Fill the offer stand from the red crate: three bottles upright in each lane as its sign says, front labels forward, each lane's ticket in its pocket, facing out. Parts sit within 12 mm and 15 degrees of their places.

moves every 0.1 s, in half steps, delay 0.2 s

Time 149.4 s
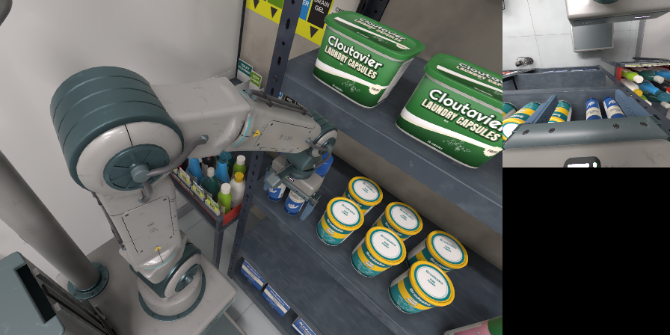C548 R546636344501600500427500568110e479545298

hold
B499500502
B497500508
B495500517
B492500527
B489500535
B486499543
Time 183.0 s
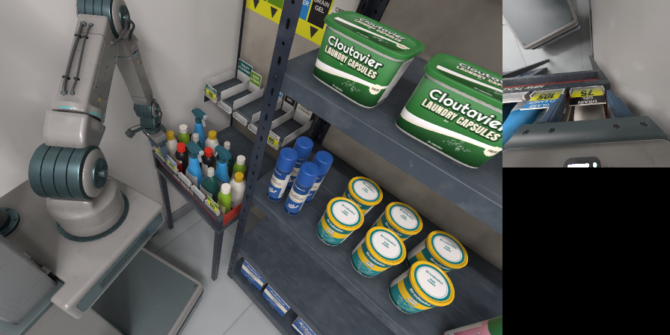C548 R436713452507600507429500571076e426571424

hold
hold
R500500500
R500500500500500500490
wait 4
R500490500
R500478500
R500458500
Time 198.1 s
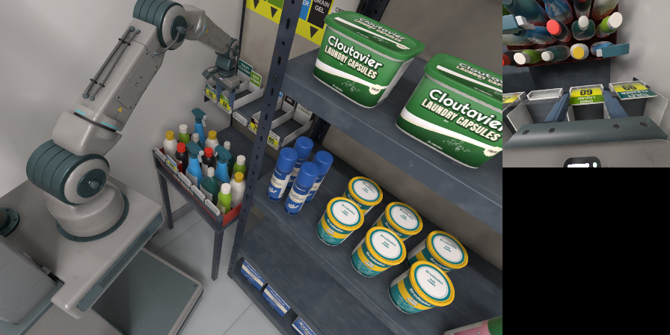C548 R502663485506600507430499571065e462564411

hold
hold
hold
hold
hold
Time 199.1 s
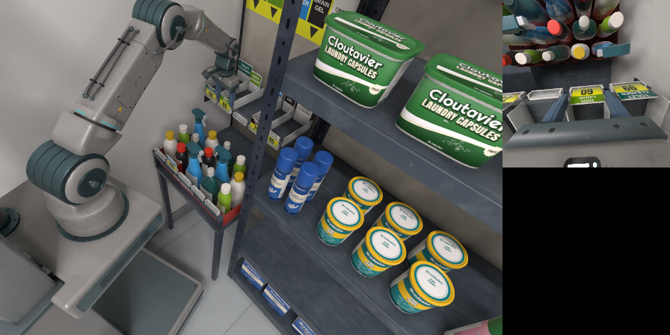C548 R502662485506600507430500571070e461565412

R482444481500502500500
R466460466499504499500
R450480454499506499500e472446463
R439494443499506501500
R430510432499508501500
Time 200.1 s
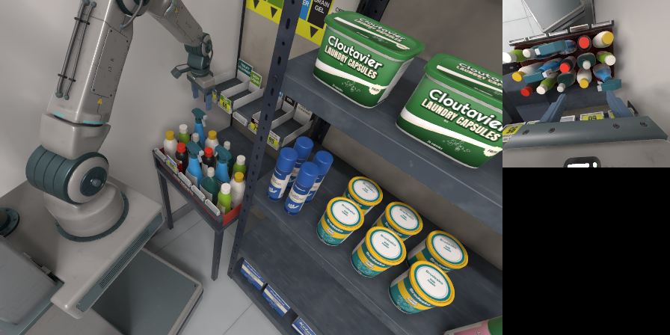C548 R476657460506600506436500577076e447542395

R424578426
R433588432
R443598441500498500500
R452606455501494499500
R463608466501490499500
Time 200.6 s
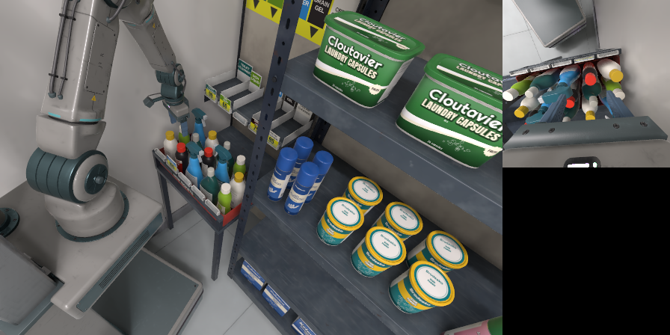C548 R460675444507600505437500578076e441541396

R475606474501488499500
R485594484501488499500
R491578489501490499500
R496550496
R499524499
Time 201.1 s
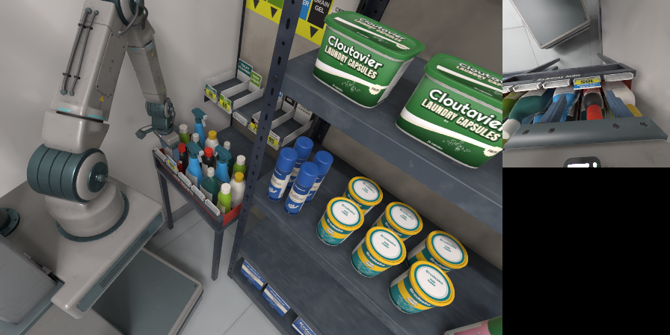C548 R452701437507600507431500572076e439556412

hold
R500500500
R500500500
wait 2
R500520500
R500538500
R500540500
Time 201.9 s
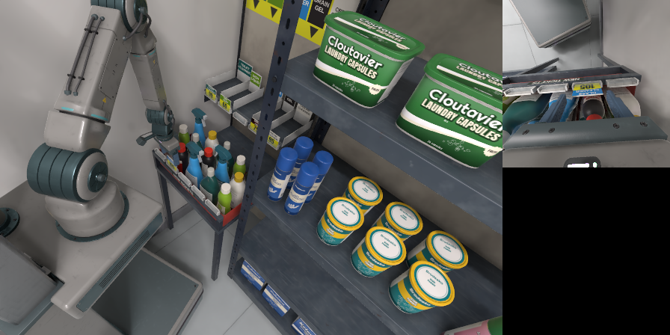C548 R452706437508599507430500571076e439561417

R500526503
R500512500
hold
hold
R500498500500500500481
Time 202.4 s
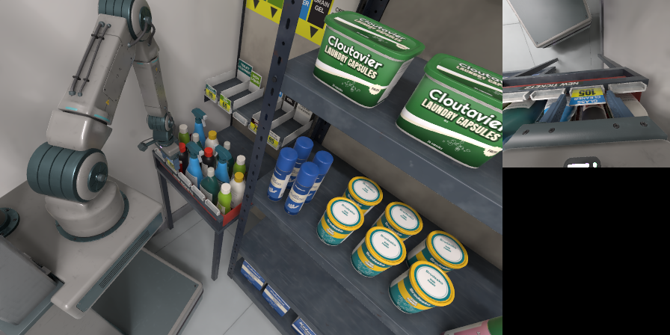C548 R452713437508599507430500571076e439568421

hold
hold
hold
hold
hold
R500490500500500500490
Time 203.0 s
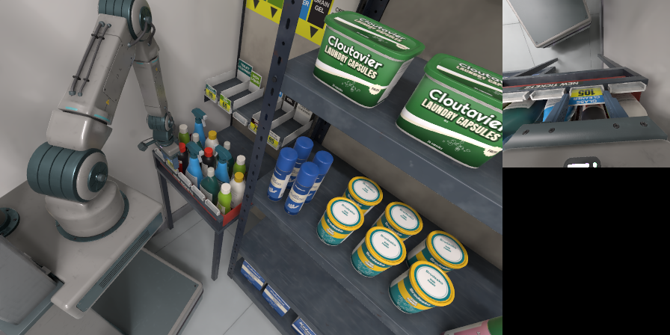C548 R452713437508599507429500571064e440568421

R500478500
R500458500
R501440499
R507416498496502502500
R514400497494504503500
R524388501492506503500
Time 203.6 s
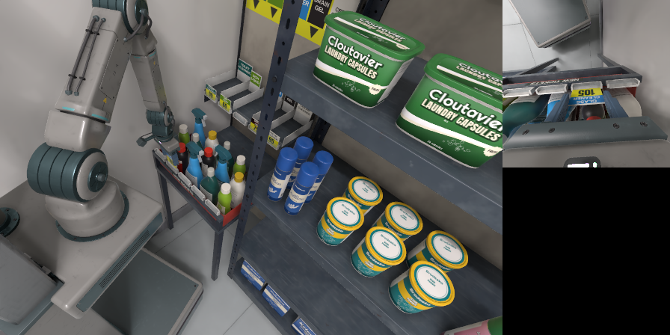C548 R452703437508599507430500571064e439557414

R534384504492506503500
R547384511492506503500
R559390516492506503500
R573404527
R585418538496502499500
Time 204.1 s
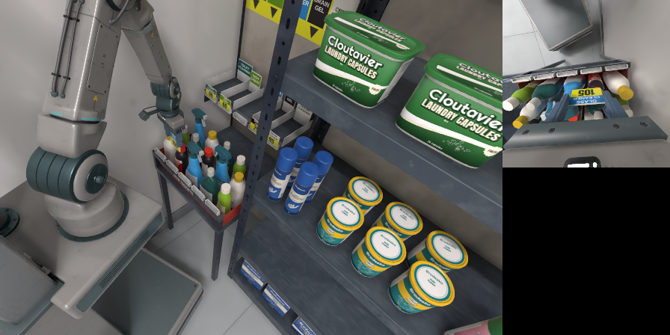C548 R459678437505600501433503574064e441542397

R595436548497500497500
R602448555498498496500
R605462557500496494500
R607472559501496493500
R604482559501496493500
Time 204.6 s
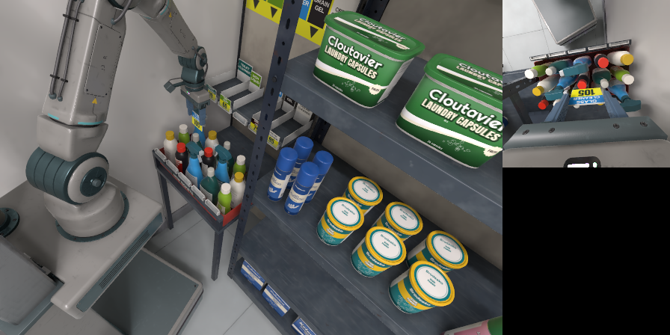C548 R480658447506600497434506575064e448539391

R602488557501496493500
R592496553501494493500
R584500548501494493500
R569506540501496493500
R553508531
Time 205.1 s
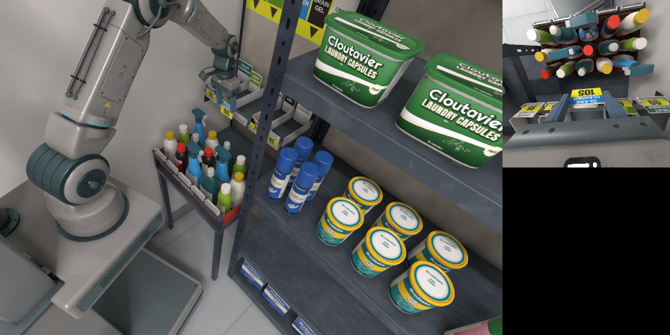C548 R508653462512599497431510572064e460552401

R530512520501498496500
R513512509
R503510503
hold
hold
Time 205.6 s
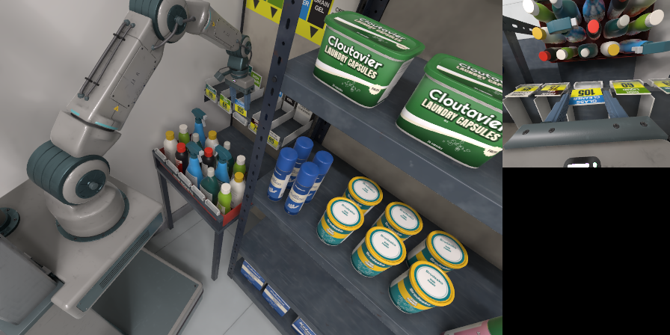C548 R518655468516599498430513570064e464558405

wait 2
R500502500
R500506500
R501510501
R501512501
R503512503
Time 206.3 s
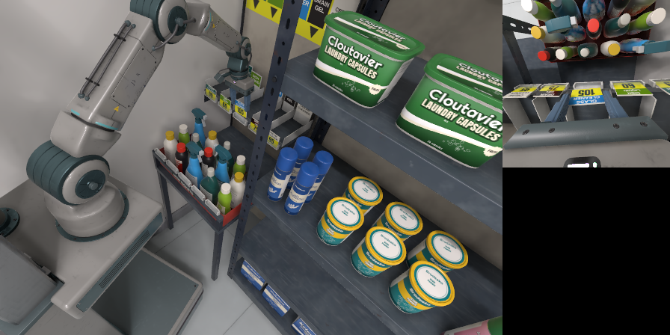C548 R518656468516599498430513571064e464558405

R504510504
R504510504
R501508501
R500508500
R500508500
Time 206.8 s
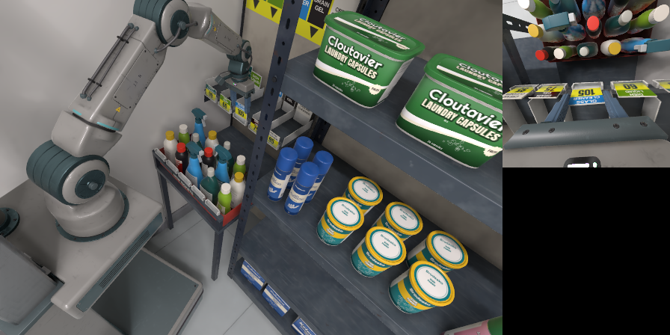C548 R518659469516599498430513570064e465560406

R497508500501500501500
R499508499504500504500
R503508497507500507500
R504510496509500508500
R503510497509500508500
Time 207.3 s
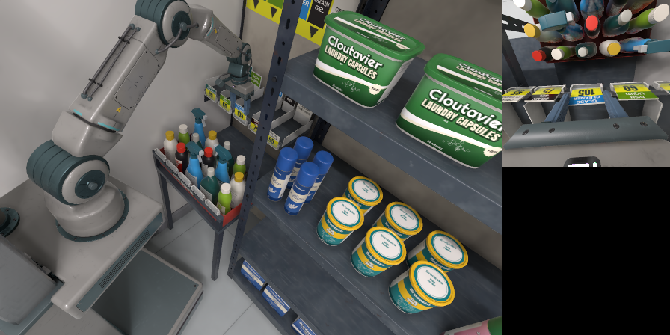C548 R518661469514599500430510571064e465561406

R501510496507500507500
R501508499506500505510
R501506499504500504506
hold
hold
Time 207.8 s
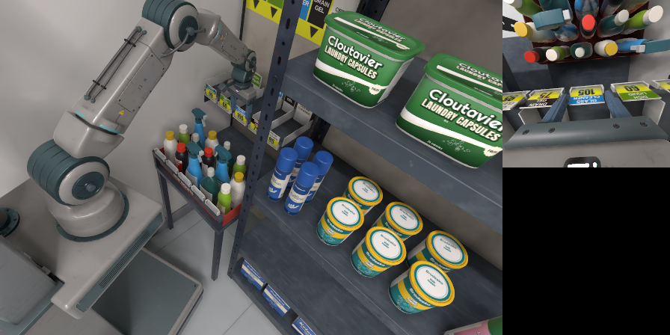C548 R519663468508599506430501571074e470560403

hold
hold
R500488500
R499476499
R497460497
R494452495
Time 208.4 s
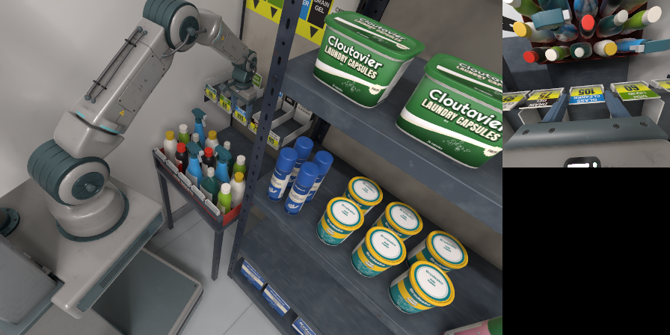C548 R519661468508599507430501571070e470559402

R493454493
R493466493
R496482496
hold
hold
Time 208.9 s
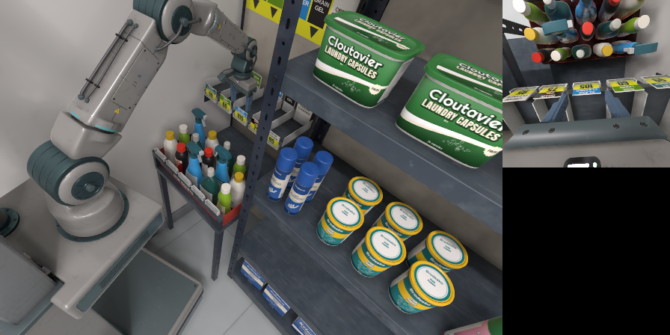C548 R517652466508599507430501571070e468555399

hold
R499500499
R494500497 B502500498
R491500495500498500500 B504500495
R488500492 B507500492
R484500491 B508500489
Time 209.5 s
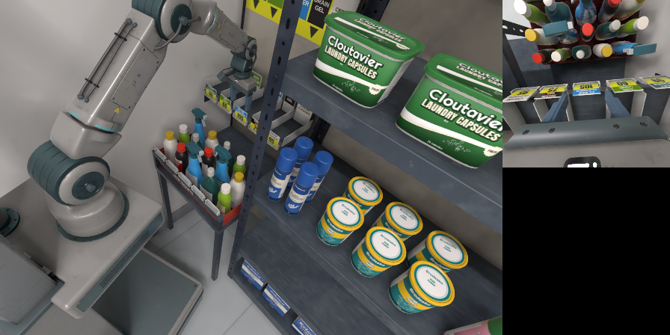C548 R517652466508599507430501571070e467554399

R480498489500498500500 B510500487
R471500490500496500500 B512500485
R466500490500496500500 B514500484
R460500493499494501500 B515500483
R456500492499494501500 B516500481
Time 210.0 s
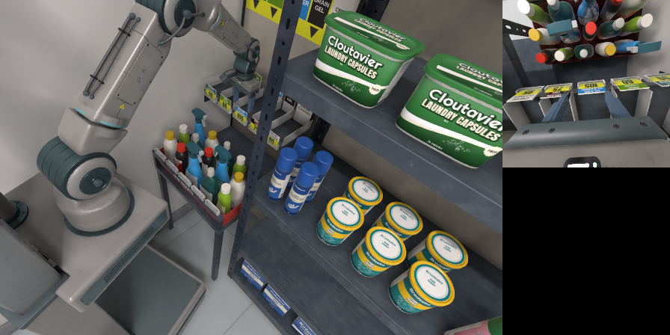C548 R520652464508599507431501572070e469551399

R452498493500494500500 B516500480
R450500492500494500500 B517500479
R447500495500492500500 B517500480
R447500495500492500500 B517500480
R448500498500492500500 B517500480
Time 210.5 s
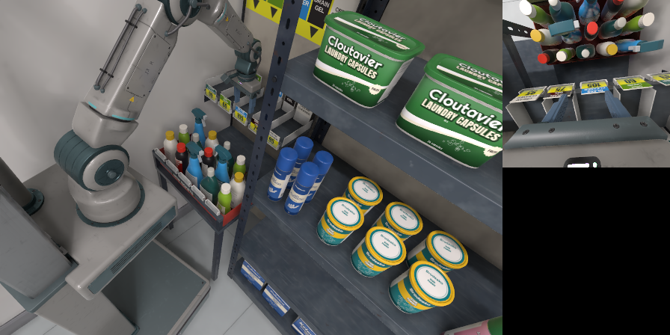C548 R521652463508599506432501573070e472546401

R448498498500492500500 B516500481
R452498499500494500500 B515500482
R453500500500494500500 B514500483
R456500500500494500500 B513500485
R459500503499492501500 B511500487
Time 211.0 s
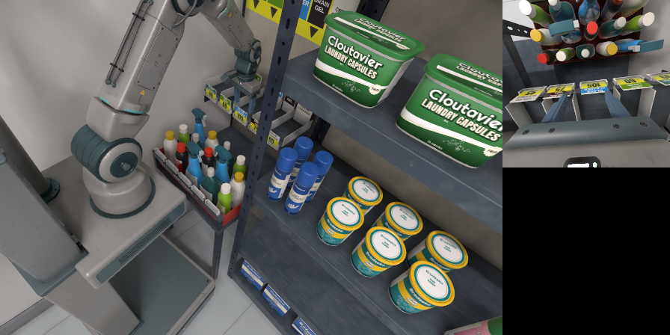C548 R521652463508599507432501573070e475541403

R463500504499494501500 B509500490
R469498504500494500500 B507500492
R476500505 B505500495
R482500505500496500500 B503500497
R486500506
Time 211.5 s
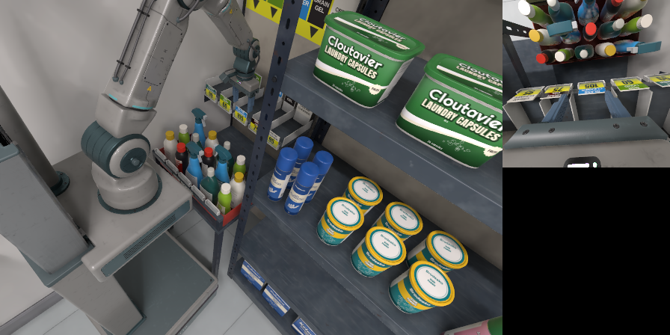C548 R519652464508599506431501572070e476539404

R490500505500498500500
R493500504500498500500
hold
R497500503
hold
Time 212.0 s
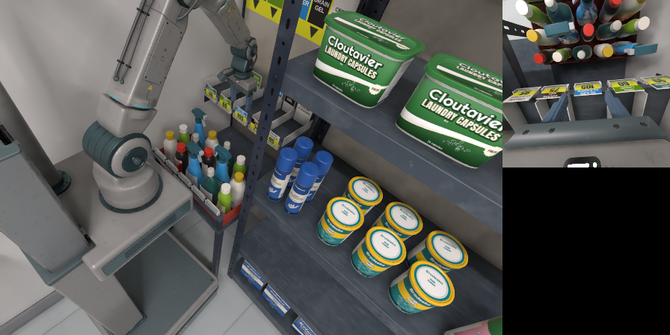C548 R517652466508599507430501571070e476538405

R500500500
hold
hold
R492512482503498497524
R485528461504498496500
R478542438507496493500
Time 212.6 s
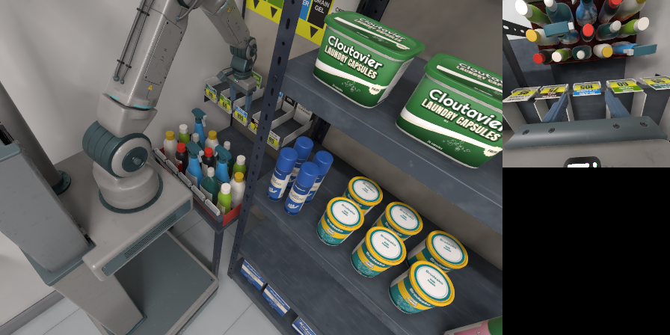C548 R517652466508600506430501571070e475539405

R475548427508496491500
R470554420508496491500
R469558416510496493500
R470558418511496491500
R472556422508496491500
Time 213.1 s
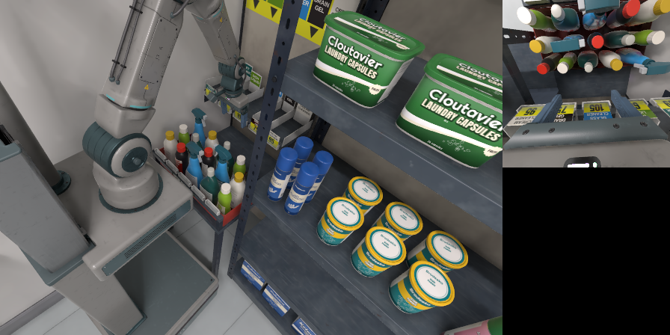C548 R511663452513598513427501569094e473535401

R474548434507496493500
R480542448505496494500
R490528469
R497516489
R500508500500500500500
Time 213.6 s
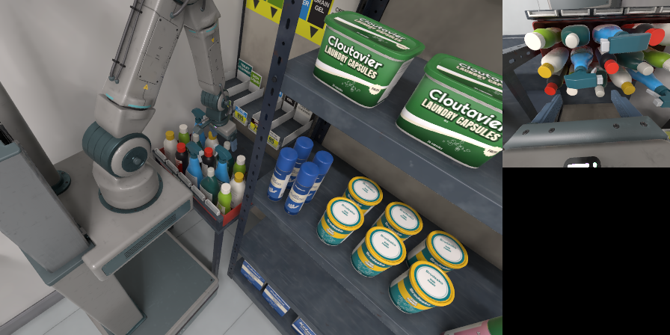C548 R504677433519596521425501566094e475537403

hold
R500500500
hold
hold
hold
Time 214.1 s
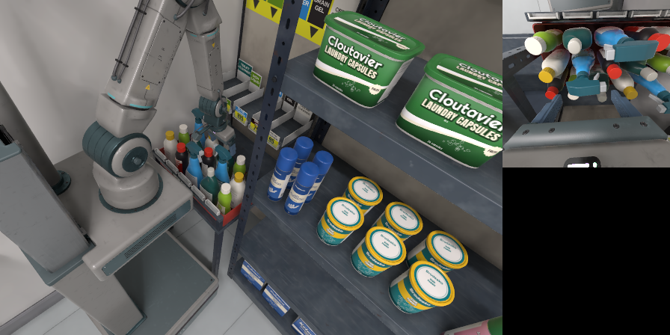C548 R504678432519596521425501566094e475538404

R500512500
R500528500
R501540499
R503542500
R500534500
R500524500
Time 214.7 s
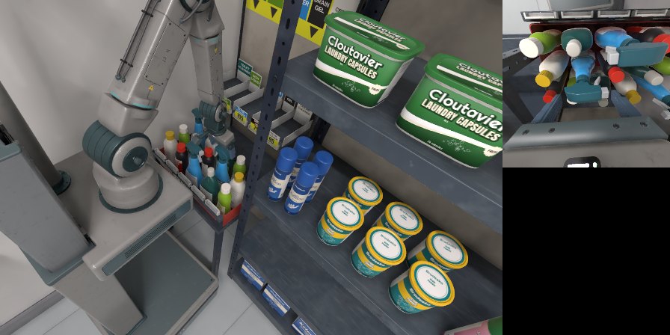C548 R504685432519596521425501566094e479543409

R500512500
hold
hold
R500500500500500500460
R500500500500500500460
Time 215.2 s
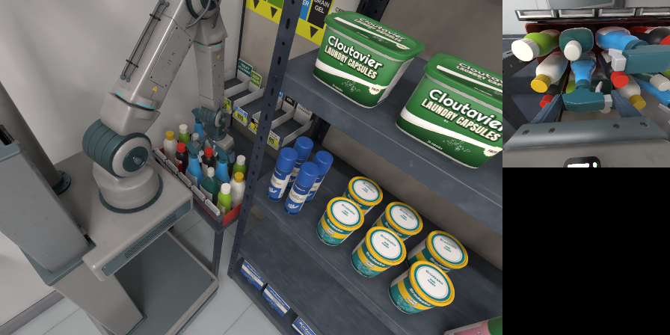C548 R505688432519596521425501566094e481546412

R500500500500500500460
R500500500500500500490
R500500500500500500490
R500500500500500500490
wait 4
R500486500
R500470500
R500444500
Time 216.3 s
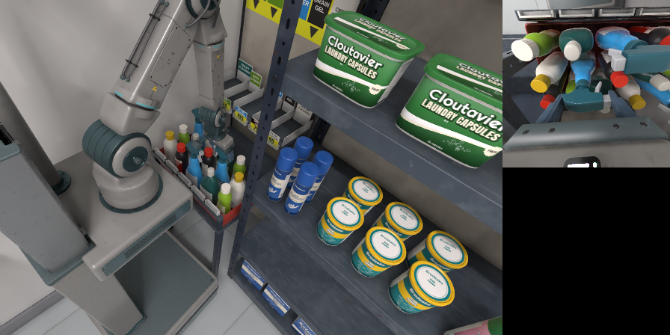C548 R504688432519596521425501566082e480546412

R499418499
R500394500
R500378500
R500368500
R501362501
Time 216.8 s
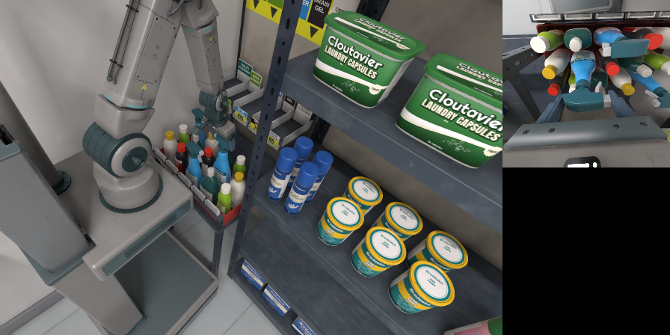C548 R504670432519596520425501566082e473534399

R503360508
R506360520501502499500
R511362532501504499500
R517364540500504500500
R523370552501504501500
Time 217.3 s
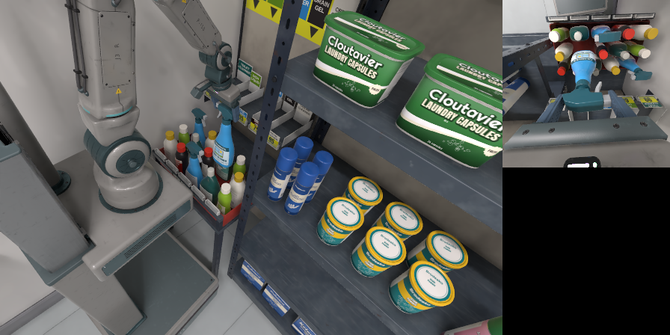C548 R505632435520596520426501567082e451522369

R529376560503504500500
R536386572501506499500
R544394582
R554412594501504499500
R564430604
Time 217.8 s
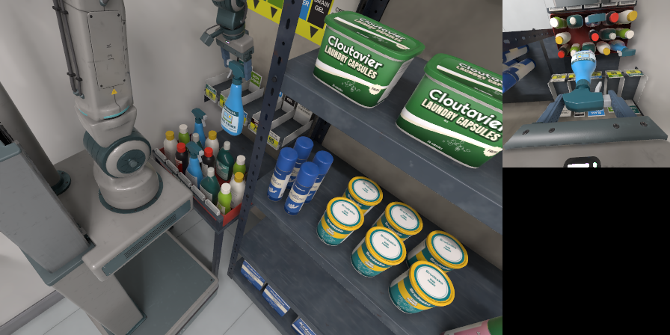C548 R511605448520596519429501570082e449522369

R572454611
R576472615
R577490613
R579500609
R573512598
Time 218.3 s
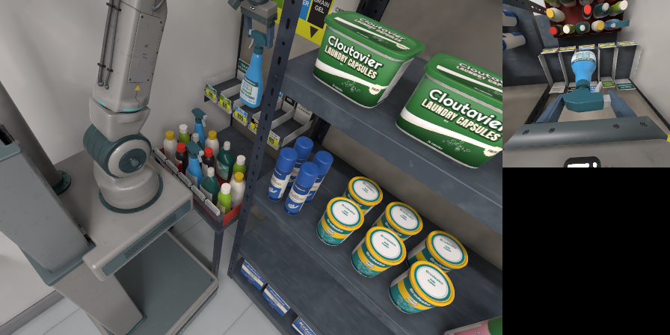C548 R528592475520596518429501571082e466528388

R567518584
R553520560
R538516541
R520508519
hold
